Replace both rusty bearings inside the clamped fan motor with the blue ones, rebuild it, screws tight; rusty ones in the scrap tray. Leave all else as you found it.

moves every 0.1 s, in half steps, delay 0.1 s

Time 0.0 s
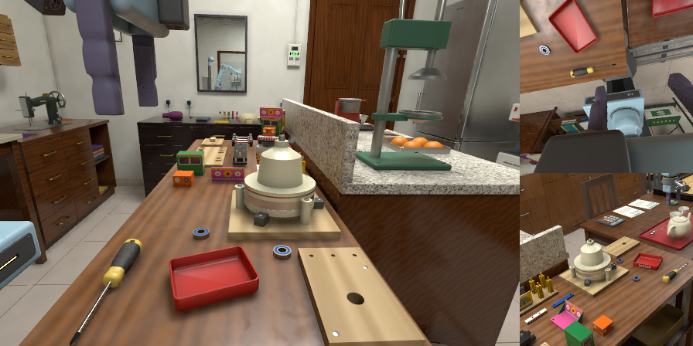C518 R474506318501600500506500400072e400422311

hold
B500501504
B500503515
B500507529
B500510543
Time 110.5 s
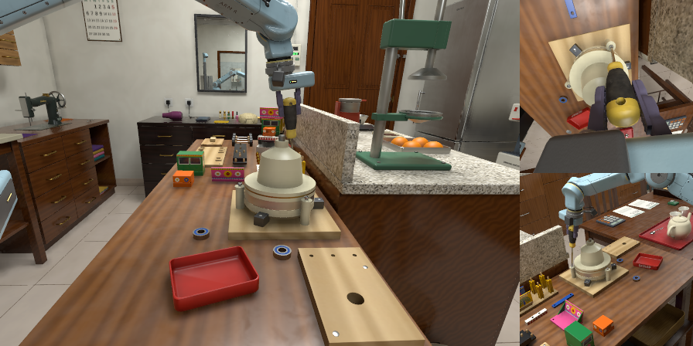C518 R517519424515599508597484520031e443452376

R510504487488408492500
R506494492492442494500
R502486496499490498500
R495486504504546502500
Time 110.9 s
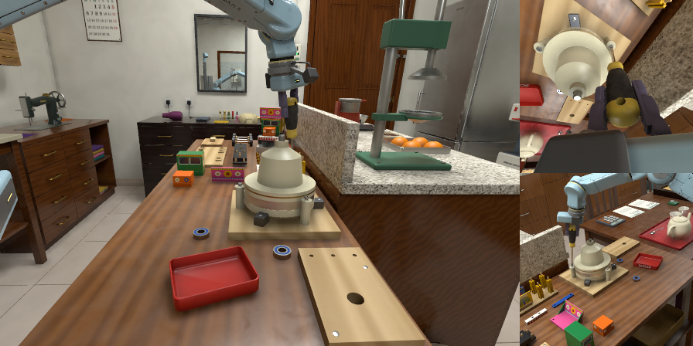C518 R518519421514598510565483574031e446452371

R492494509509584505500
R493498513512602508500
R496498514512608508500
R499498514512608508500
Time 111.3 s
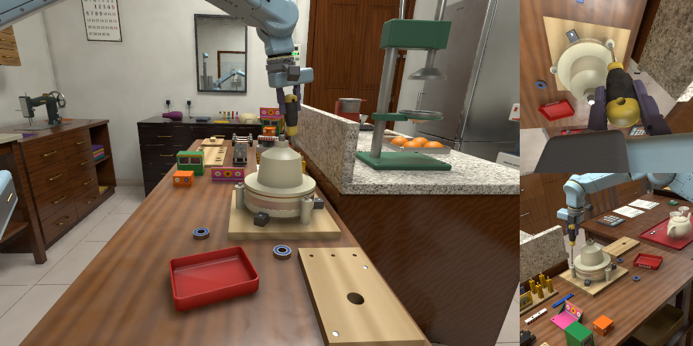C518 R517517423515599508593483531031e443451375

R501498517513610507500
R505500516513612507500
R509498514513614507500
R512498511515614509500
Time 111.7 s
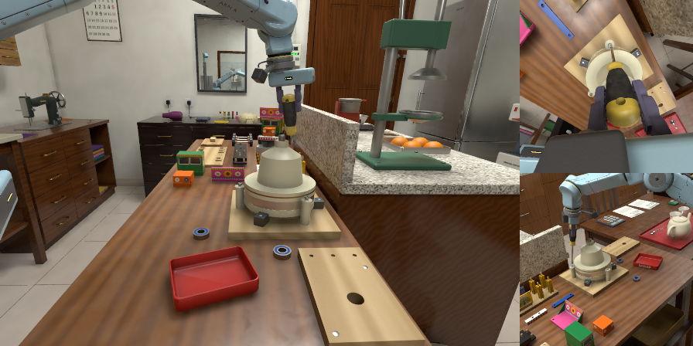C518 R517517426515599506587490452031e441455381

R512498508515612509500
R513498507513612510500
R515496503512610508500
R516498500513612507500
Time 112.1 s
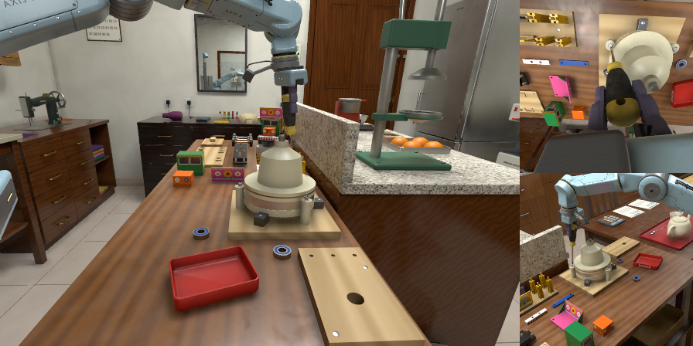C518 R520516428512599505510503401031e443464387

R513498497513608507500
R513500494515606509500
R512500490513606510500
R510498487512606508500
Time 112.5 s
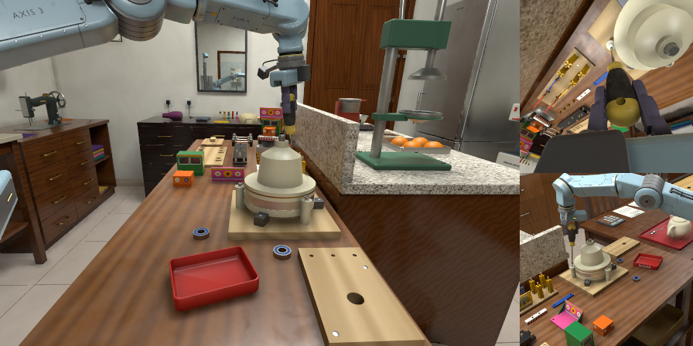C518 R523516428511599506443511419031e445469387

R507500487513606507500
R506500485513606507500
R503500485512604508500
R500500487512602508500
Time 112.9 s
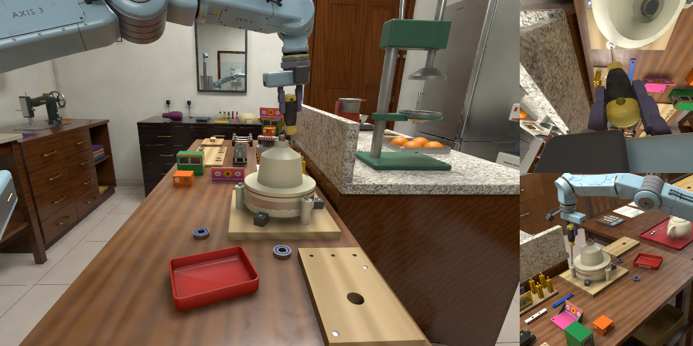C518 R525516424510599508401510494031e446469386

R496500488513602507500
R494500487513606507500
R493500488513600507500
R494502492507562505500
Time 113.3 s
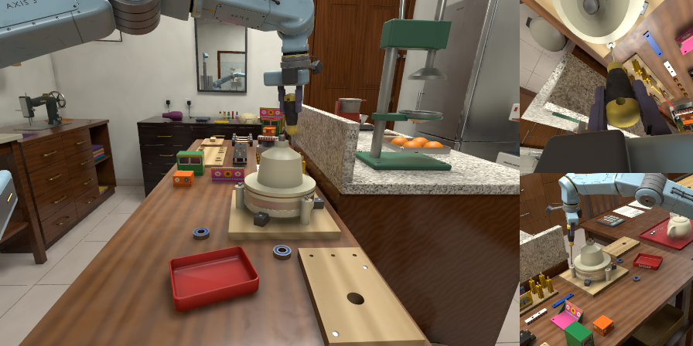C518 R524516422511599510419503559031e443465388

hold
hold
R500498500500500500500
R500498500
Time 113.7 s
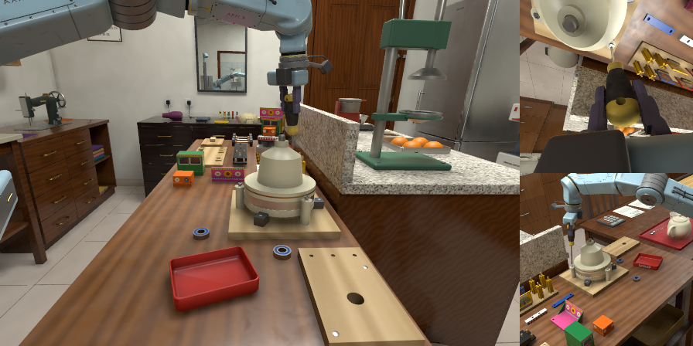C518 R523517421511599510438499578031e441463389

R500500500
R503510500
R503518503500492500500
R505514506495456497500
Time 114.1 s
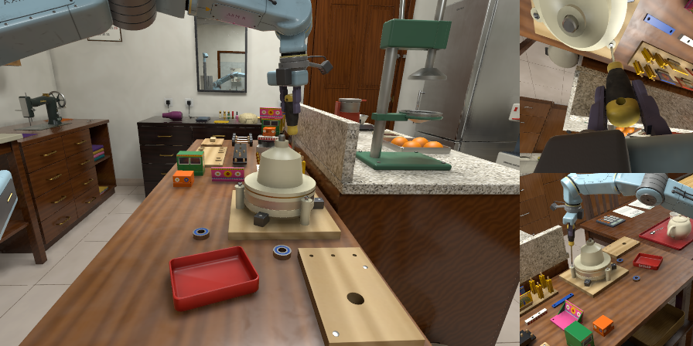C518 R524517421511599510438499579031e441463389

R506506511491416492500
R507504512488398492500
R506504513487394493500
R503504513487392493500
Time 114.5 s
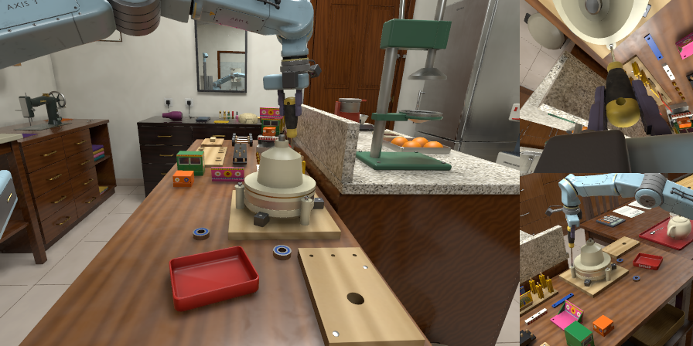C518 R525518423511599509408507537031e444466388

R500504513487392493500
R497504513487392493500
R494506512487392493500
R490506510487392493500
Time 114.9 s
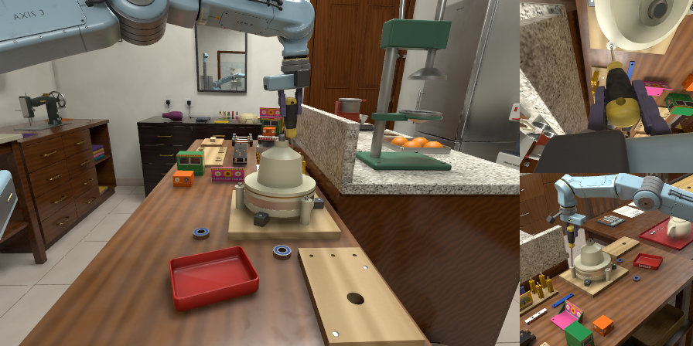C518 R525518426510599507409512459031e447470386

R489506509485394491500
R488506507485392491500
R487508503485390491500
R486508499485388491500
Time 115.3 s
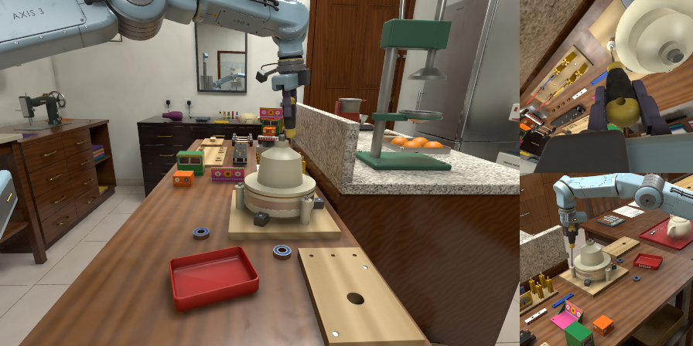C518 R522518428511599506467509406031e445468387

R486508496485388491500
R488508494482388491500
R487508490482386491500
R488508489484386490500
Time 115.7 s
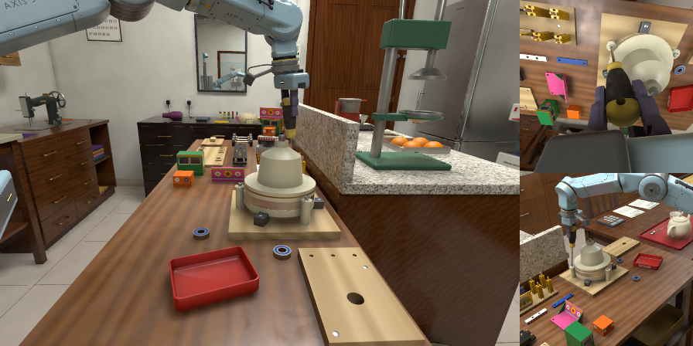C518 R519518428513599506548499412031e443460384

R493508485485388491500
R495508484485388491500
R499508483485388491500
R502508483485390491500
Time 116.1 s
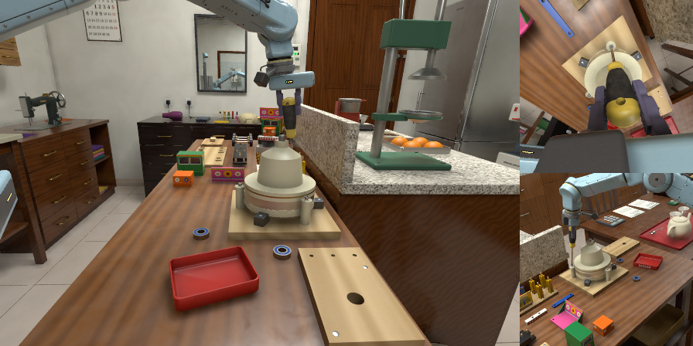C518 R517519425515599507598486488031e443453377

R505508483485392491500
R507508484488394492500
R510506487488398492500
R512506490487398493500
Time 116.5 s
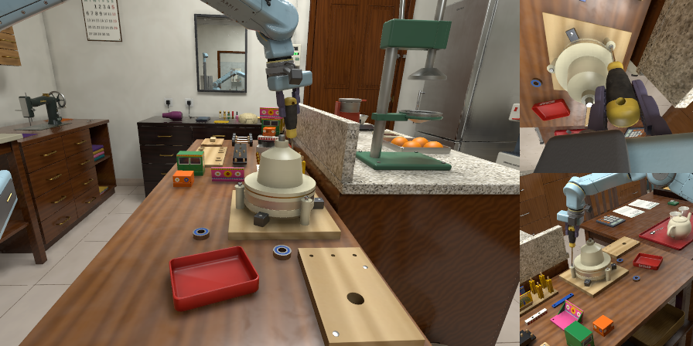C518 R518519422515598509576483562031e446452371

R514506491487400493500
R511498494491430495500
R505488496496470498500
R499484498
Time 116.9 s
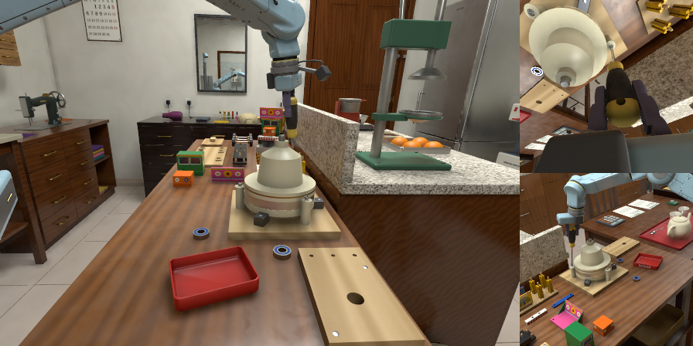C518 R520519421514599510529487595031e448455368

hold
R500498500
hold
hold
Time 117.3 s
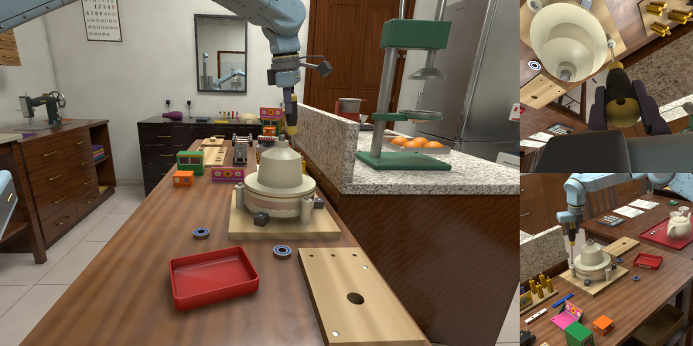C518 R520517420514599509526487596031e448454368

R499492498
R496482498
R477478498500502497500
R451480496499506496500
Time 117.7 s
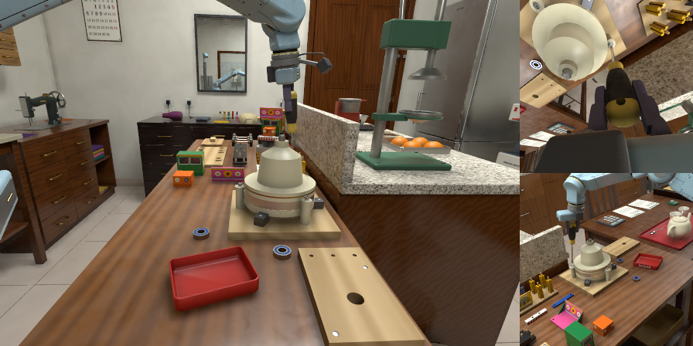C518 R519515420514599509527487596031e447453368

R422486493498510494500
R406494492497514493500
R394500491494516492500
R389504487494518492500
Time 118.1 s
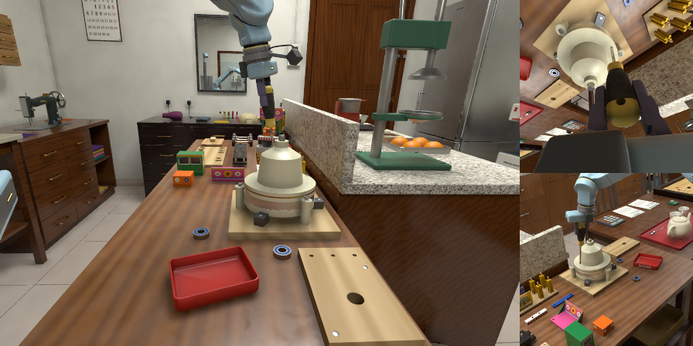C518 R502513419520598506534487593031e436438365

R388506483492520491500
R388508480491522489500
R390510479490524488500
R391512477490526488500
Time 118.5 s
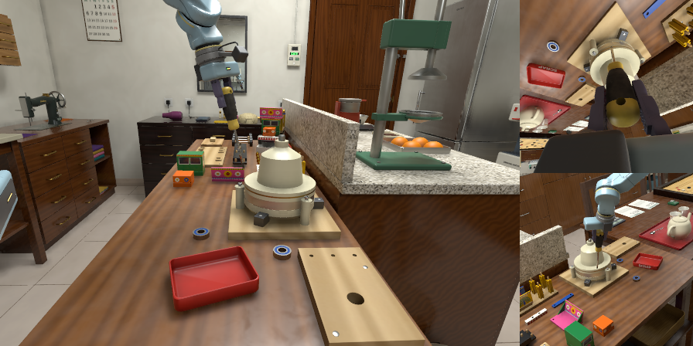C518 R478514416528596497547489588031e418424366

R389516472487530487500
R390518466484532487500
R395522459481534487500
R400526453481538487500
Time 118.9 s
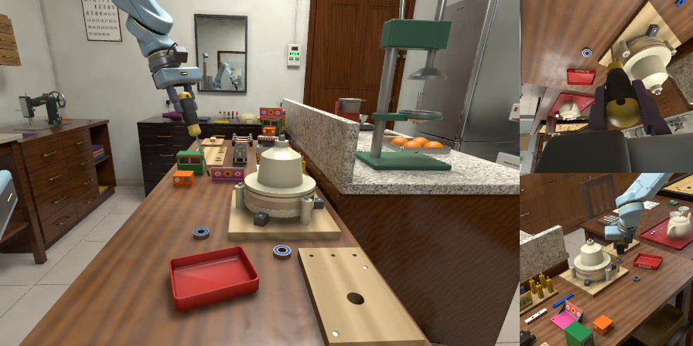C518 R451518408535591479566492574031e399416370

R408532441479542486500
R419538426474544487500
R436544412471546487500
R459544405471546490500
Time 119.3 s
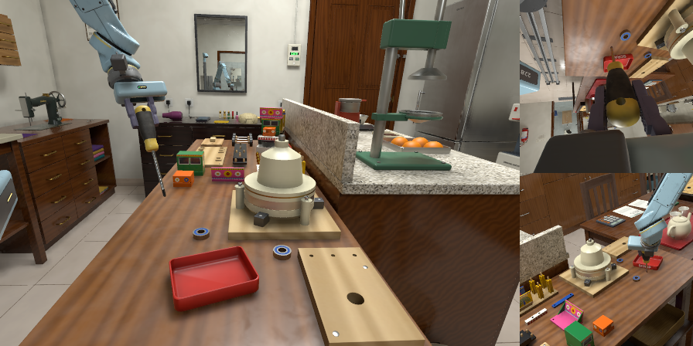C518 R435525395533584457584495554031e393416375

R479548396471546493500
R498546393475540495500
R514544393477536498500
R525538397482530500500
